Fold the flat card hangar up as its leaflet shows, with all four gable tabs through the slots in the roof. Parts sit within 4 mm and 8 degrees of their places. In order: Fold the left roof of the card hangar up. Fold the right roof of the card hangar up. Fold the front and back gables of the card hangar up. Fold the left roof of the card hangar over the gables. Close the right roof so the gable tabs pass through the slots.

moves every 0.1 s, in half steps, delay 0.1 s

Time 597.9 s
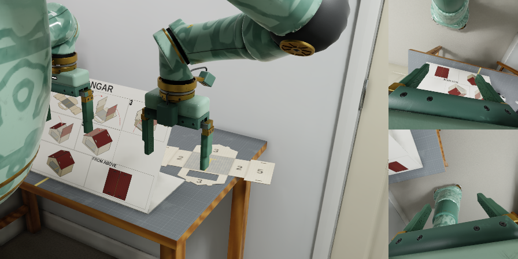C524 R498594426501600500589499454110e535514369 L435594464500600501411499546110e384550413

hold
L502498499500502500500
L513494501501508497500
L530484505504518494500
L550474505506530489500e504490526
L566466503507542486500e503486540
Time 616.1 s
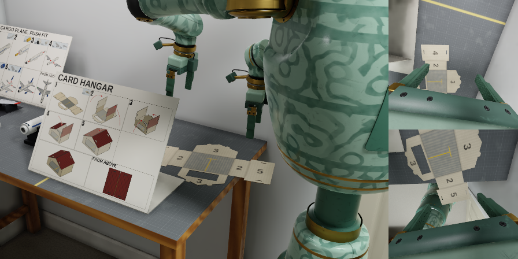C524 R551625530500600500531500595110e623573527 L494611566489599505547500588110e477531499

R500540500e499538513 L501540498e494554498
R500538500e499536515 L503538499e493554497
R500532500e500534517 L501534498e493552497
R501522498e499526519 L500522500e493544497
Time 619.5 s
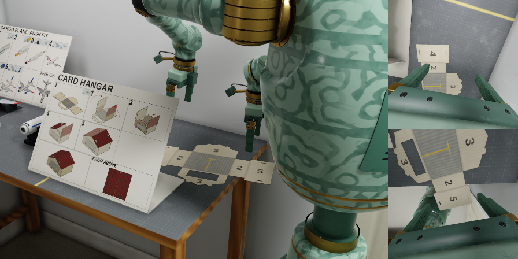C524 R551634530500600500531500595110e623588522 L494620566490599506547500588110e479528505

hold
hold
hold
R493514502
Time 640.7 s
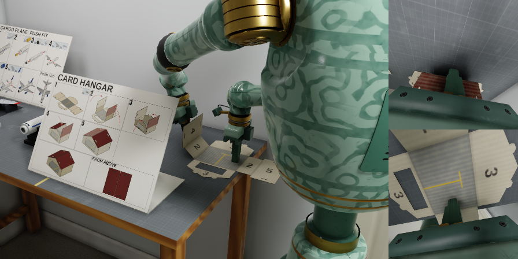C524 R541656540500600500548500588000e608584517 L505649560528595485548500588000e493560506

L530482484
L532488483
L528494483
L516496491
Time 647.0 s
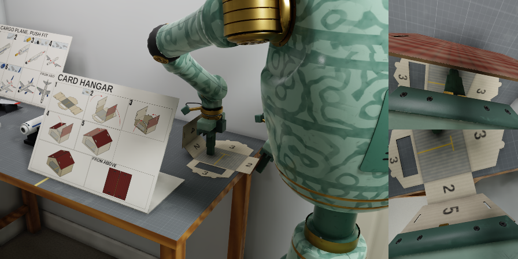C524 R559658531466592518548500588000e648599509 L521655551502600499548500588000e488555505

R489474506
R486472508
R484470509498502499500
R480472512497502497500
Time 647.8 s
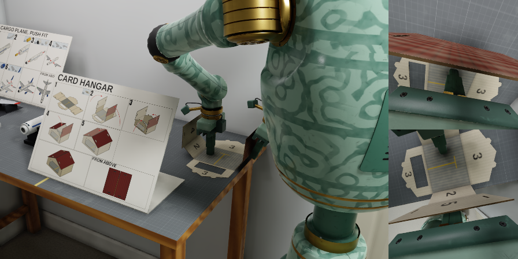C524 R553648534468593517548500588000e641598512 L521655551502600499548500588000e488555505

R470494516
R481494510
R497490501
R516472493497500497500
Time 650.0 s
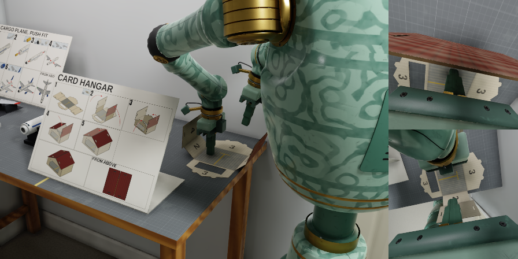C524 R546623538482598510548500588000e623591518 L521655551502600499548500588000e488555505

R501526552492500488540 L489448472495500502500e469454497
R503532559490500487540 L484452442489500506500
R504536562491498486540 L478466419486500509500
R503542559492500486540 L475482409483500511500
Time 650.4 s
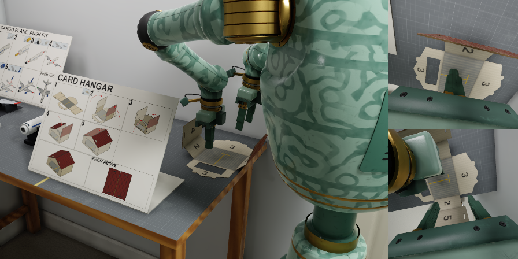C524 R547629550491600503548502588080e619587523 L519645543499600494548505588000e482548504

R502552550494500489530 L473494404483500511500
R500562539494500493500 L473500404483500511500
R501570524497500497500 L474510402483500511500e476512469
R500572511 L476520412483500511500e481522471
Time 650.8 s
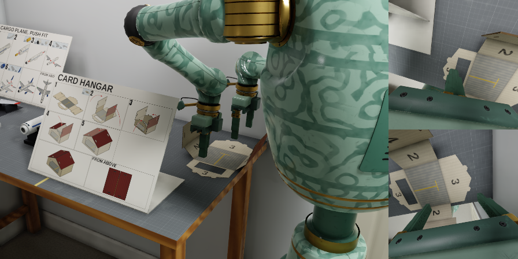C524 R547641560498600497548504588110e612579527 L513644524492598484547518586000e475544499

R499564502 L484536440
R500550500502500501500 L495544474494500504500
R500536500 L500538494
R502524501 L501526498
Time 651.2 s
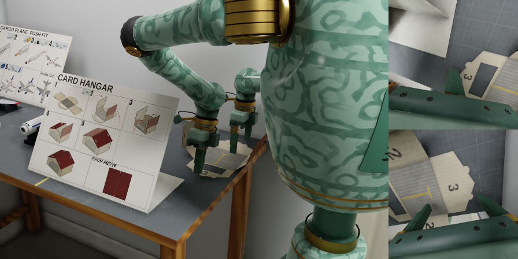C524 R547653560499600497548503588110e607577526 L510652514487597477546526585000e474549495

R499514497 L501516498
R499510497 L500510500
hold
hold
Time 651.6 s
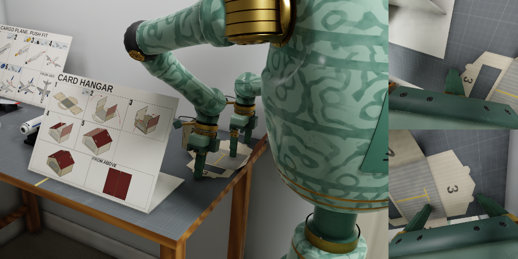C524 R547656560499600499548502588110e605576525 L510655513487597477546526585000e475552495

hold
R495504492 L507502509500502500500
R491502486 L512502518
R489502485 L512502520
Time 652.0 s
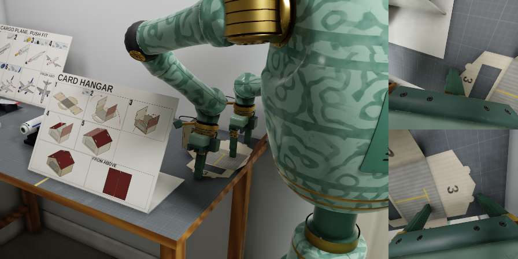C524 R547656560500600499548501587110e604576525 L511655514487596477546527584000e475552496

R492502488 L508502514
hold
hold
R495498492 L504500506503500497500
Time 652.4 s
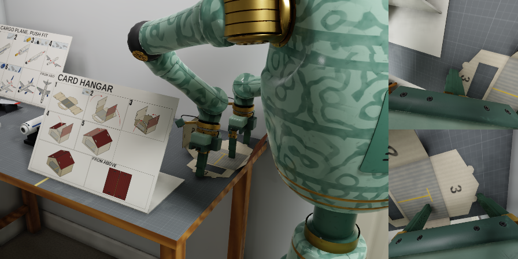C524 R546656559500600499548501588110e604576524 L511655515486596476546528584000e477552497

R496496494 L504496506
R496490494 L504490506506500496500
R497486492 L504484506508500495500
R495482490 L504480506510500495500
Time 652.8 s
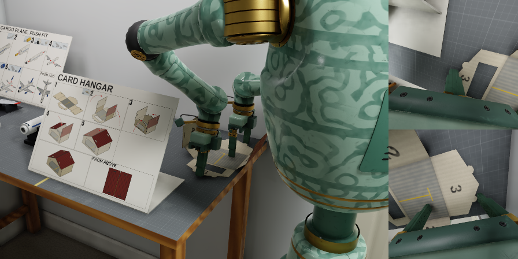C524 R546655560500600498548502588110e605577524 L511654516488597478547526584000e476552497

R495480490 L504476506510500495500
R494478489 L505476508511500494500
R494480489 L506478511511500494500
R492482488 L506480511510500495500
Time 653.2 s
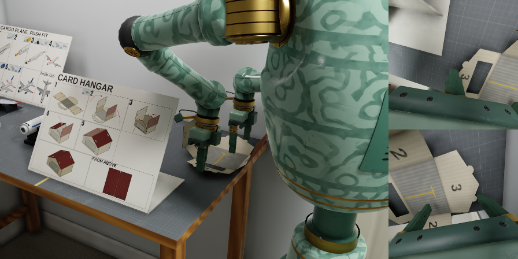C524 R546651559500600499548501588110e607578525 L512650516491598484548519586000e472549494

R494488489 L505486508508498497500
R496502494 L501500503501498498500
R500516500 L499514497495500502500
R501522503 L498522495492500503500
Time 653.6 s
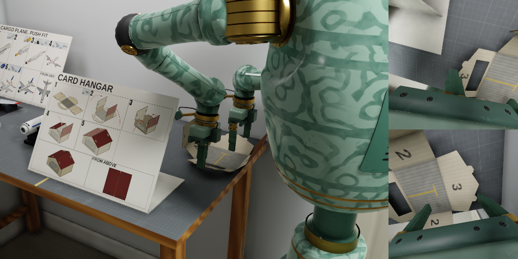C524 R546650558500600499548501588110e608578525 L512648516492599485548517586000e471548492

R502522505 L497522492492500505500
R502518505 L497520492492500505500
R504516506 L497518492492500505500
R504510506 L498510495495500502500
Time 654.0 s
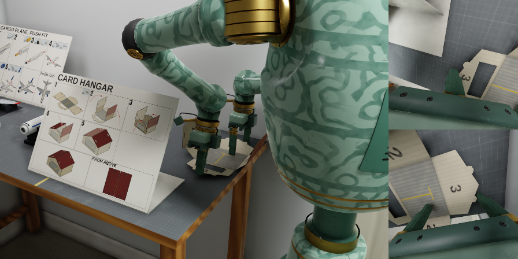C524 R546654560499600497548503588110e606577525 L511653515488597479547524585000e474551495

hold
L501500498
hold
hold
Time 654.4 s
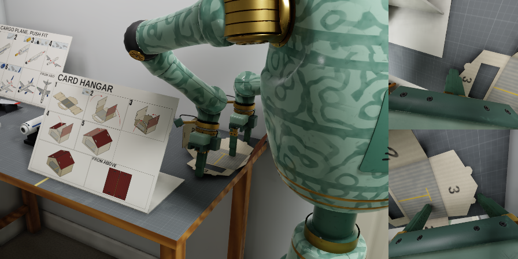C524 R547655560499600497548503588110e605576525 L511654514487597477547526584000e475552496

hold
R501500498
hold
R501498498
R501498498
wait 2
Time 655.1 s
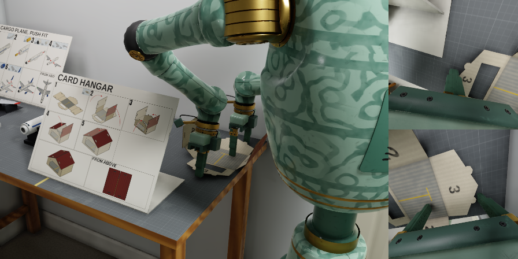C524 R547655560499600497548503588110e605576525 L511654514487597477547526585000e475552496

R498500495 L502500505503500499500
R497496492 L505498510506500496500
R495484492502500505500 L505484510508498486500
R493468491505500510500 L507468509508496475500
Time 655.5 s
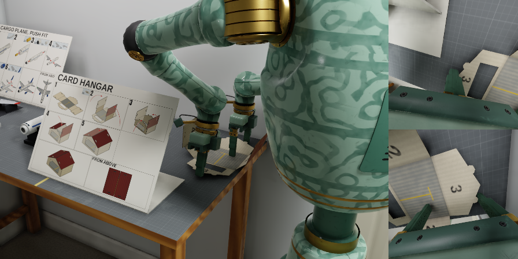C524 R547654560499600498548503588110e605577524 L511654516490597480547523585000e475552495

R491460486507500516500 L511460515507494466500
R490460481508500518500e550530498 L514460518504496463500
R489464479508500518500e546526496 L517460524503498460500
R486464475505500519500 L518464526501498460500
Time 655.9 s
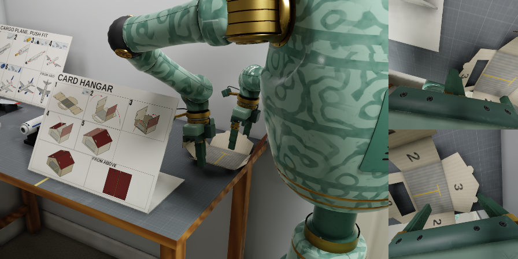C524 R545646557488599504548502588110e615583524 L513646518513598483548509587000e468548488

R486466471501500520500 L519470529495498462500
R484468470496500522500 L518474531491498467500
R484472470492502525500 L522480532488498470500
R484474470492502525500 L522486532489500474500
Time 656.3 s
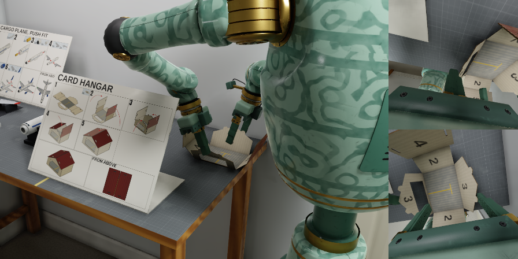C524 R541640551473596505548509588110e622588522 L517640524538590478548501587000e466549485

R484480470490502520500 L520492531492500482500
R482484469490502515500 L520496531
R484492470493500508500 L518502531499500497500
R487498473499500502500 L517504528
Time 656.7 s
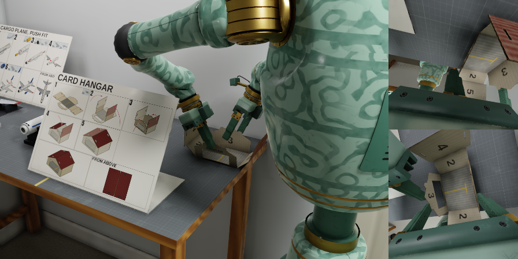C524 R538636545461592500547520586110e626591519 L521638531547584474549500587000e470552489

R490504481510500495500 L510504519
R495510490519500490500 L503504508
R499516497525500486500 L500504500
R502516501527500487500 L501502498
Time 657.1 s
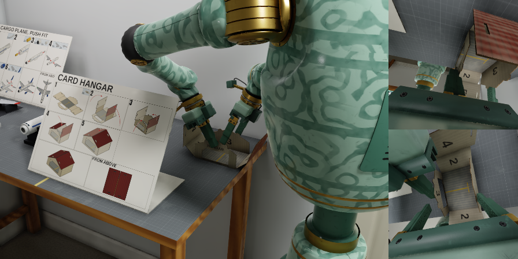C524 R536637542465593508548510587110e624592517 L523639534547584473549500587000e474554493

R502508501518500492500
hold
hold
R500500500500502500500 L501500498
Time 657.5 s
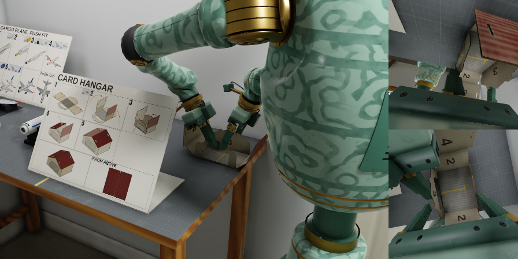C524 R536639543470594518548499588110e623592516 L523640534547584474549500587000e474554493

R499500502500504500500 L499500497
R502500507 L498500495
R508498514 L494498493e494490498
L474488490501500503500
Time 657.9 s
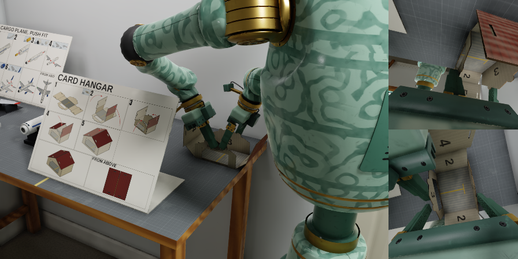C524 R537639544471594518550499587110e622592516 L523640533547584474549500587000e474554492

R503500503 L448476491503502508500
L421464504509504516500
L405458523512502524500
L402454543516502530500
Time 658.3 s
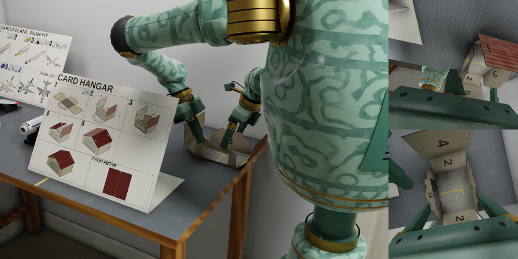C524 R537639545471594518550499587110e623592516 L510634534540589477550500587000e469549489

L407458556517500532500
L432472577516500530500e513472528
L462490593512500524500e538490558
L503516598508500514500e562516573
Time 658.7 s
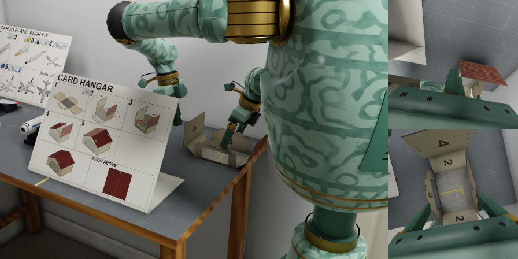C524 R537639544471594518550499587110e623592516 L494627547521597488550500587000e467541490

L534542590
L548570564499500497500
L548586536497500492500
L540586513495500490500
